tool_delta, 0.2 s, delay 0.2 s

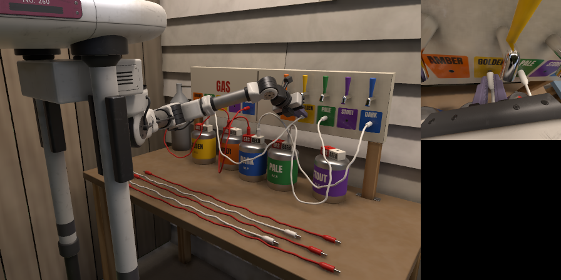R 358 248 1243, 70 53 47, 69 -37 -62, 13. Base. Camera 539, 0 27 96, 100 1 0

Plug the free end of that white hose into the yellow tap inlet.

R506500511500502500487 B500500500
